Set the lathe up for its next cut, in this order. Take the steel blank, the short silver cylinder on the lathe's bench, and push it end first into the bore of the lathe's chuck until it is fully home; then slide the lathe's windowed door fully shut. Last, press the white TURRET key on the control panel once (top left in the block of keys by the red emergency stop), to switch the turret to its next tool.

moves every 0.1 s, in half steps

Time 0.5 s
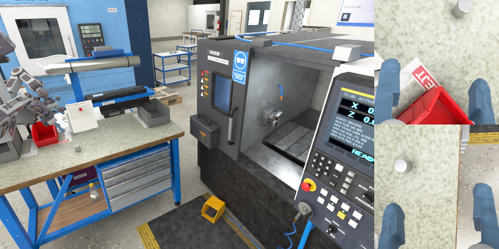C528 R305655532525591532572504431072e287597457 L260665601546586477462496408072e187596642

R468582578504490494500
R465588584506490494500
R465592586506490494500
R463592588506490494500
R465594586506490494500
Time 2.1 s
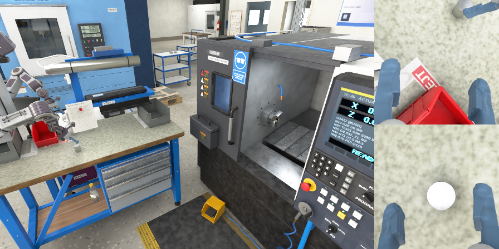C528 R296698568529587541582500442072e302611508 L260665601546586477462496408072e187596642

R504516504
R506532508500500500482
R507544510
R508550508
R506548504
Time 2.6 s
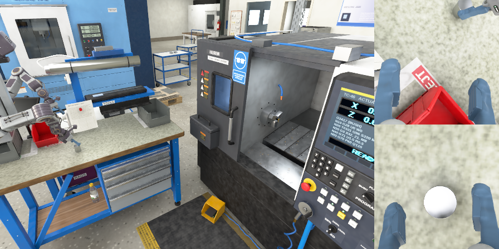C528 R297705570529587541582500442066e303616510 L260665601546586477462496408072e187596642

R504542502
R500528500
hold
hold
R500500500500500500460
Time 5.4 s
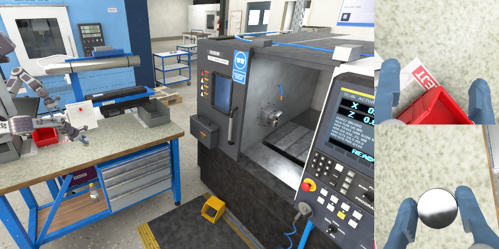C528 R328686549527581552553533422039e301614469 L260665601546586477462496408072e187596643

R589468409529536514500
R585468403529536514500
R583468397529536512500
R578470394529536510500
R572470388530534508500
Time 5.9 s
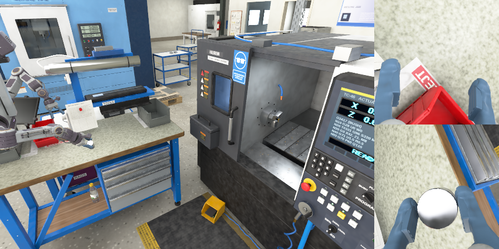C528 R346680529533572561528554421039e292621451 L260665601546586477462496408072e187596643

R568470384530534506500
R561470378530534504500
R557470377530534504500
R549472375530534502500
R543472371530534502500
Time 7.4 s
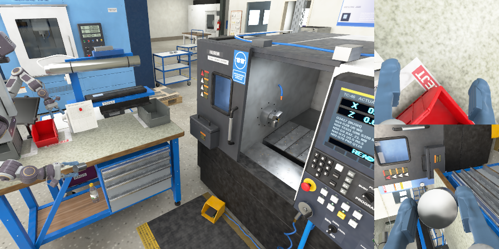C528 R365662448578529556488594468039e263647431 L260665602546586477462496408072e187597642

R473470365525530487500
R467470368523530487500
R463470368523530485500
R463470370521530485500
R463470370521530485500
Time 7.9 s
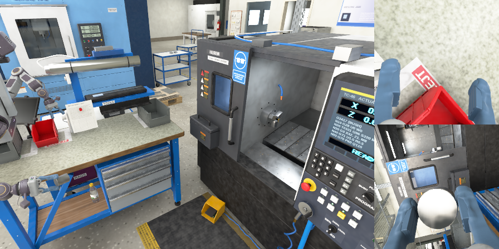C528 R358657420590513541492599487039e257649430 L260665602546586477462496408072e187597642

R463472376521528485500
R468474394519524487500
R475480417515518489500
R487484451508512494500
R497490476
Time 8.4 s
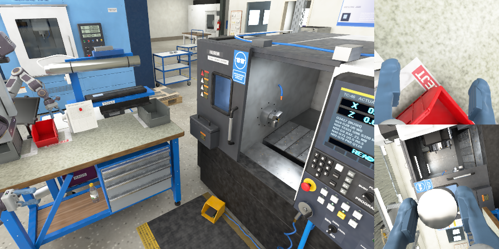C528 R351654400596502528499600499039e256647429 L260665602546586477462496408072e187597642

hold
hold
hold
R502496500502500498500
hold
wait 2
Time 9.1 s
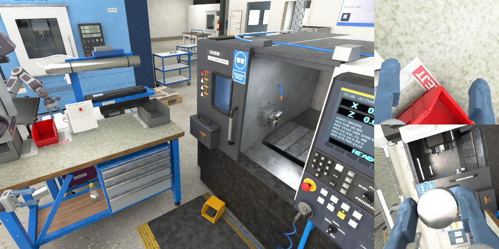C528 R351653399597500526500600500039e256647429 L260665602546586477462496408072e187596642

hold
hold
R502496500
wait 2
B500499501
B500496503
B501491507
B501486511
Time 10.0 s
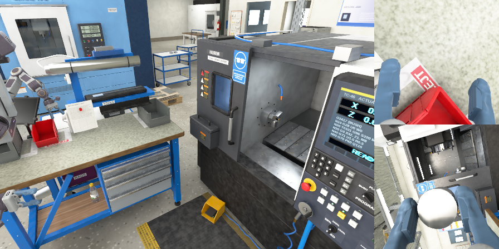C528 R355653399596500528500600500039e259647429 L260665600546586478463496407072e187597641

B501481514
B501476517
B502472521
B503468525
B503463528
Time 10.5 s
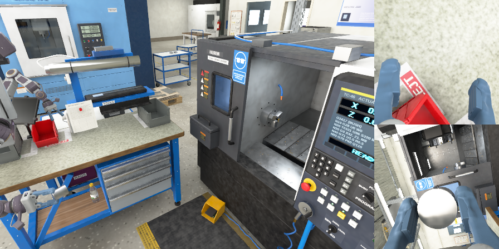C528 R373653399594500535500600500039e274647422 L264665593548586481470496405072e187597628

B503459531
B504455534
B504452536
B505448539
B505445542
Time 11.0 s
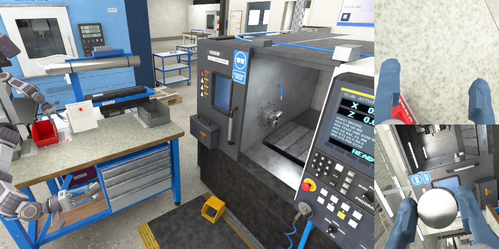C528 R406653403588500547500600500039e303647412 L271665579550586488484496401072e191597605

B506441545
B506438547
B506436548
B506434550
B507432552
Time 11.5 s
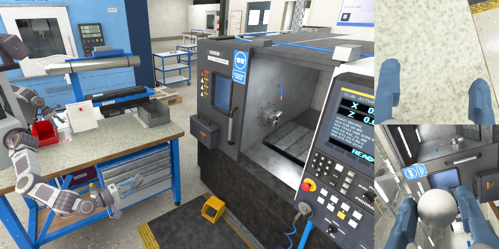C528 R449653414578500563500600500039e345647405 L284665564551586497502496400072e199597575

B508430553
B508428554
B508427556
B507426556
B507425556
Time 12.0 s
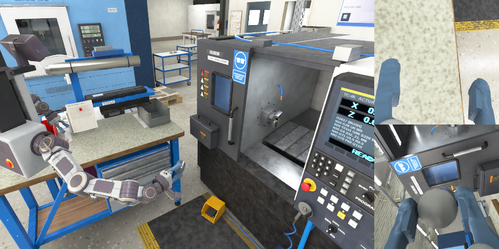C528 R494652437563500577500600500039e394647407 L302665549551586508523496403072e216597543

B508425557
B509425557
B508426557
B508427556
B507427555
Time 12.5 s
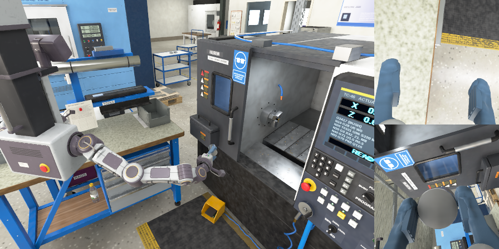C528 R534652470545500589500600500039e443647419 L322665538548586519543496410072e240597514

B507428554
B507430553
B507432552
B507434550
B507436548
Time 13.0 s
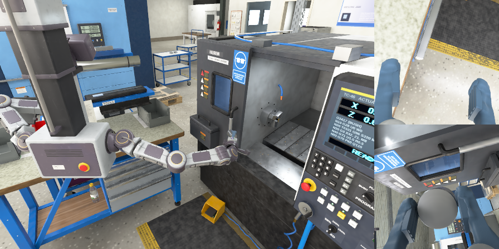C528 R564652507527500596500600500039e486647439 L343665533543586528560496420072e268597493

B506439546
B505442545
B505445542
B505448539
B504452536
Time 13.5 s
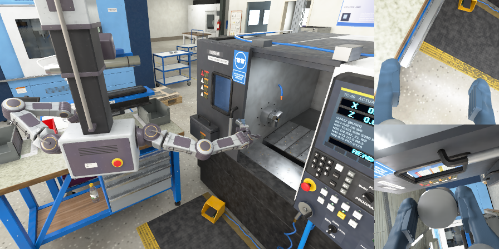C528 R583652541511500599500600500039e517647462 L361665531538586534572496430072e294597479

B503456534
B503460531
B503464527
B503468524
B502472521
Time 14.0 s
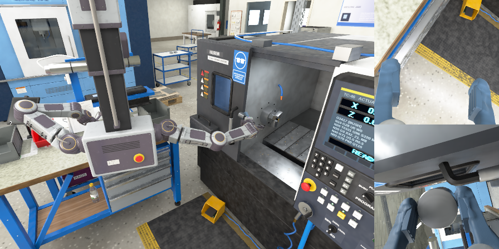C528 R592652565501500600500600500039e536647481 L372665532535586538579496438072e312597473

B501477517
B501482514
B501487510
B501491507
hold
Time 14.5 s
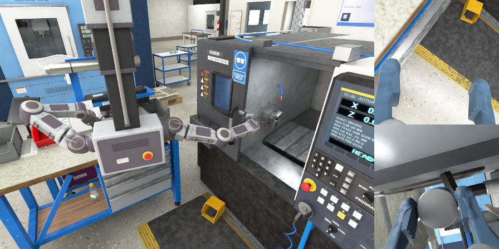C528 R595652575496500600500600500039e543647489 L377665532533586540581496442072e320596471

B501496501
B502489500
B504479500
B507470499
B509462499
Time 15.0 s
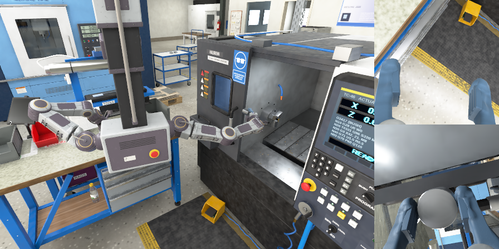C528 R604653580497500600500600500039e551647494 L386665537533586539581496442072e327597475

B511454500
R504496502 B512447500
B513442500
B514438500
B515435500
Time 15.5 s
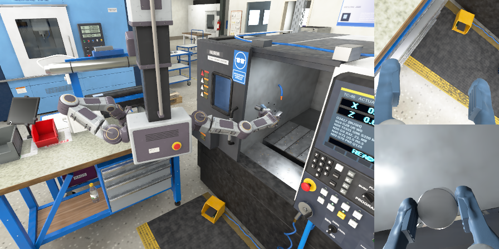C528 R631653596497500600500600500039e576647509 L413665553533586539581496442072e353597490

B516433499
B516433499
B516434500
B515436500
B514439500
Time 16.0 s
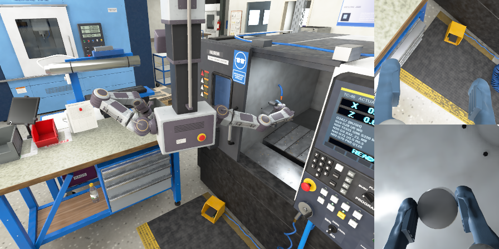C528 R663652615497500600500600500039e608647528 L444665573533586539581496441072e385596509

B513443500
B511449500
B510456499
B508464499
B506473500
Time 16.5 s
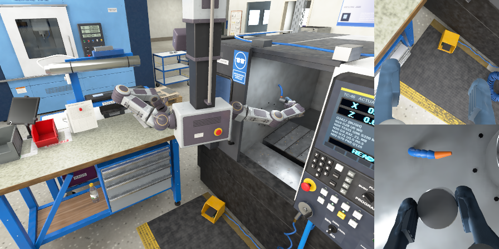C528 R685652627497500600500600500039e631647541 L466665585533586539581496441072e408596523

B504482500
B503491500
hold
hold
hold
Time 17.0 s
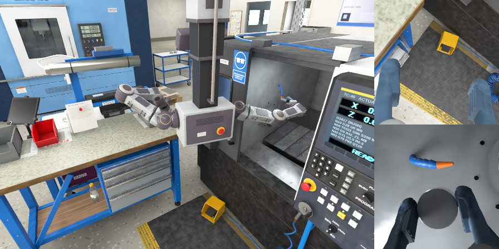C528 R687653629497500600500600500039e636647544 L469665587533586539581496441072e412596526

hold
hold
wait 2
R500504500e500506500 L500506500e500506500
R500516500e500516500 L500518500e500518500
R502530500e500532500 L500532500e500532500
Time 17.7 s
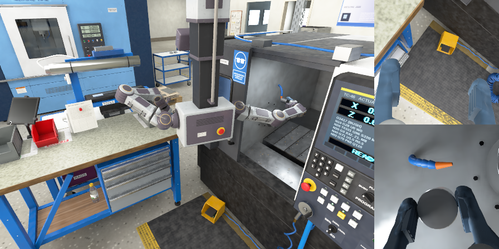C528 R688653629497500600500600500039e636648544 L469666587533586539581496441072e412597526

R502542500e500544500 L502544500e500544500
R502554502e500552500 L502556502e500552502
R500562502e500558502 L502564502e500556506
R500560500e500558502 L500562502e500556504
R500554500e500556500 L500558500e500556500
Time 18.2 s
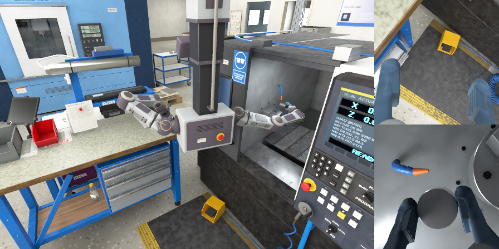C528 R688665629497500600500600500039e636658544 L469678587533586539581496441072e412608527

R500552500e500554500 L500554500e500556498
R500552500e500554500 L500554500e500556500
R500552500e500554500 L500554500e500554500
R502550500e500552500 L500552500e500552500
R502550502e500552500 L502554500e500552500
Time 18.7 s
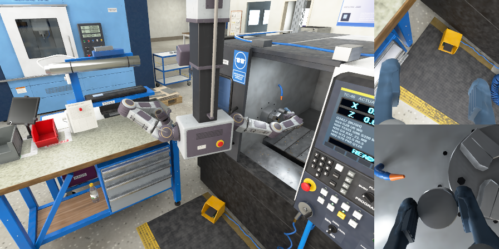C528 R688676629497500600500600500039e635669544 L469689587533586539581496441072e412619527

R500552502e500552500 L502554500e500554500
R500550502e500552500 L502552500e500552500
R500548500e500552500 L500550500e500552500
R502546500e500550500 L500550500e500550500
R502546500e500550500 L500548502e500550498
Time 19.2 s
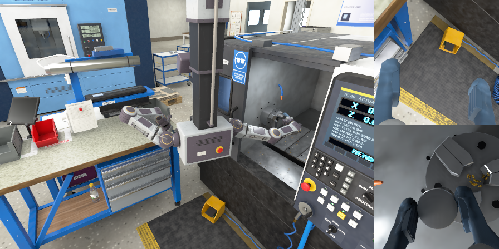C528 R688687629497500600500600500039e636680544 L469700587533586539581496441072e412630527

R500546500e500550500 L502548502e500550498
R500548500e500552500 L502550502e500550500
R500548500e500552500 L502552500e500552500
R502546502e500550500 L500548500e500550498
R502536502e502546498 L500538500e502548492
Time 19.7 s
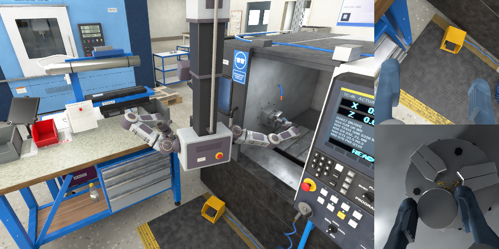C528 R688698629497500600500600500039e636691544 L469710587533586539581496441072e412641527

R500522502e502534498 L500524500e502534494
R500510500
L502504502
hold
hold
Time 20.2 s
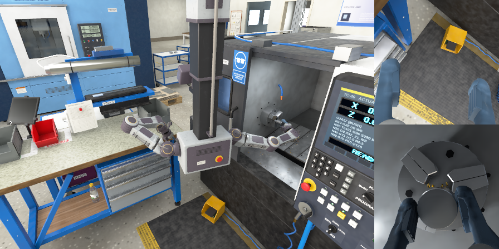C528 R688701629497500600500600500039e636695544 L469713587533586539581496441072e412645526

hold
R513498513
R521496527
R518494537500502500500
R510494540
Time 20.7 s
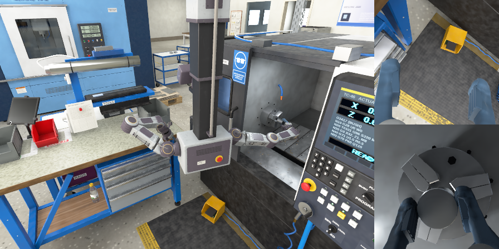C528 R690700633497500600500600500039e636691550 L469713587533586539581496441072e412645526

R502496528
hold
hold
hold
R500498502502500500500
R498498504
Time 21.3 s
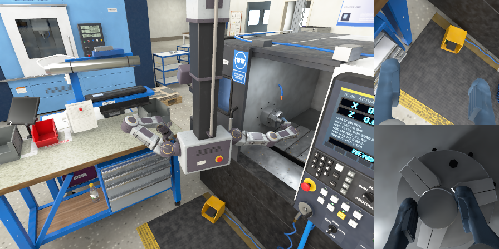C528 R690700636498501600500600499039e636691553 L469713587533586539581496441072e412645526

R498498508
R497498512
R495496514
R493496514
R493498512
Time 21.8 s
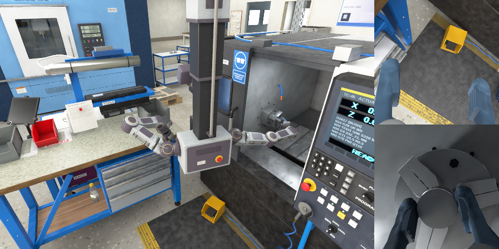C528 R689700638498500600500600500039e636691553 L469713587533586539581496441072e412645526

R493498512
R493498512
R493498512
R493498512
R493498512
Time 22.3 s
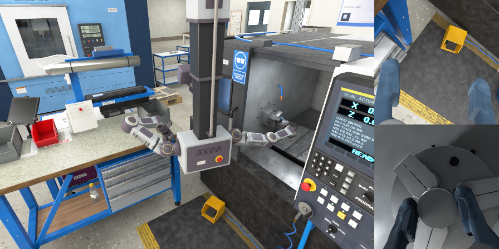C528 R687700640498500600500600500039e635693554 L469713587533586539581496441072e412645526

R493498514
R495498514
R495498514
R493498512
R493498512
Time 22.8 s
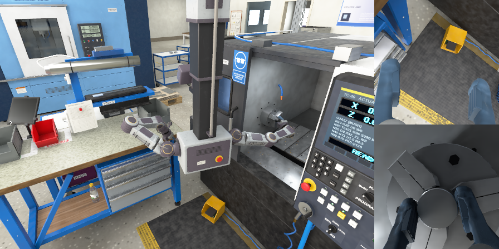C528 R686700643498500600500600500039e635693555 L469713587533586539581496441072e412645526

R493498512
R493498514
R493498514
R491498517
hold
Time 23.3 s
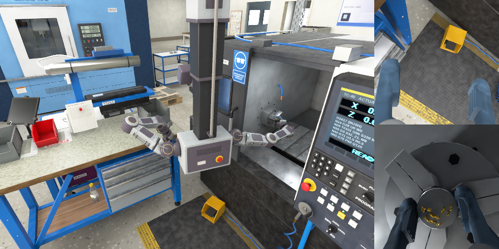C528 R685700644499500600500600500039e635695555 L470713587533586539581496441072e412645526

R498498504
hold
hold
R496498504
hold
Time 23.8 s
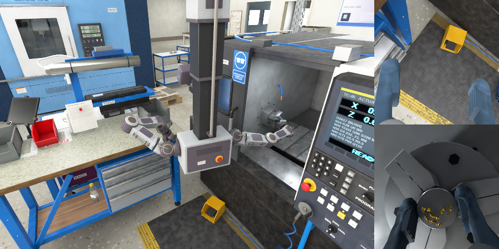C528 R685700644498500600500600500039e635694555 L469713587533586539581496441072e412645526

hold
R498498502
hold
R500498502502500500500
hold
hold
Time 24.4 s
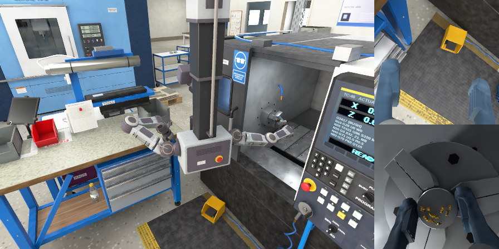C528 R685700644498499600500600501039e635694555 L469713587533586539581496441072e412645526

hold
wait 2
R500498500500500500515
hold
hold
R500502500
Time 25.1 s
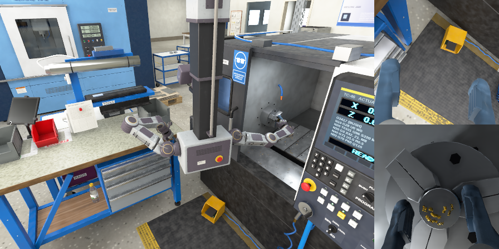C528 R685700644498499600500600501054e635694555 L469713587533586539581496441072e412645526

hold
R501502486
R504498462498500498518
R495500444496506492500
R479500439493514482500
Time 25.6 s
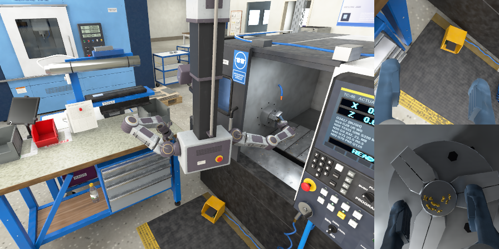C528 R685700638500501600502600499061e635696550 L469713587533586539581496441072e412645526

R461500446490522472500
R449498455490526466500
R444498465490528464500
R442498469490528464500
R440498471490528464500
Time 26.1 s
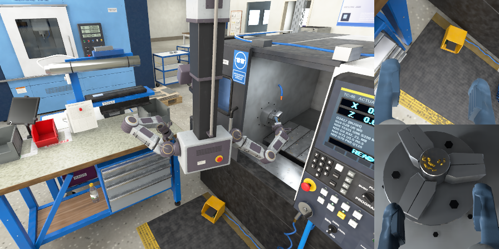C528 R675700630520506598525596489072e628712532 L469713587533586539581496441072e412645526

R438498473488528465500
R443496475488528465500e478492427
R445496477490526466500e503434412
R447498475492524468500e513406411
R444500473492524470500e514408435
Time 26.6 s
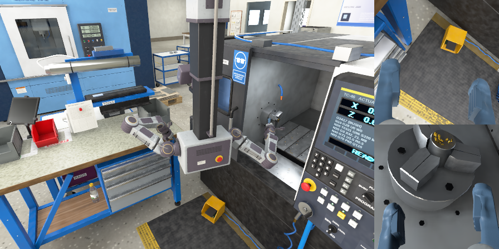C528 R663700624541506591544586475072e624708517 L469713587533586539581496441072e412645526

R442500473490526468500e508434458
R440500473490526468500e505460480
R445500475490526468500e504482494
R455500478493522474500e502500504
R467502484493518480500e503510510
